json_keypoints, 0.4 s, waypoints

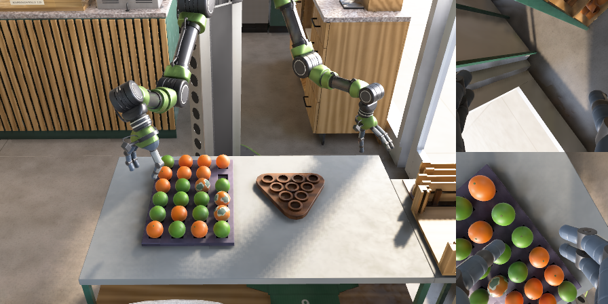R 489 -723 934, -2 -14 -99, -94 -34 7, 61, tips 0 -40 145, 12 39 146, -12 39 146. L 687 221 704, 56 0 -83, -83 0 -56, 126, tips 0 75 145, 12 -74 147, -12 -74 147. Camera 1500 -1181 1781, -64 50 -59, 62 79 -1
{"right": {"points": [491.3, -705.7, 1052.4, 526.9, -708.9, 930.9, 451.0, -736.8, 936.4], "thumb": [0.0, -39.6, 145.1], "index": [11.5, 38.5, 146.4], "middle": [-11.5, 38.5, 146.4]}, "left": {"points": [619.6, 221.5, 803.2, 626.9, 221.0, 662.9, 747.6, 221.3, 745.2], "thumb": [0.0, 75.2, 145.4], "index": [11.5, -74.1, 146.5], "middle": [-11.5, -74.1, 146.5]}}

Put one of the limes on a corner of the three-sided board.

{"right": {"points": [498.8, -678.9, 1040.9, 537.7, -668.6, 920.8, 459.2, -689.6, 921.1], "thumb": [0.0, -39.9, 144.9], "index": [11.5, 38.9, 146.4], "middle": [-11.5, 38.9, 146.4]}, "left": {"points": [619.1, 220.7, 803.0, 627.0, 221.3, 662.7, 747.3, 220.9, 745.6]}}
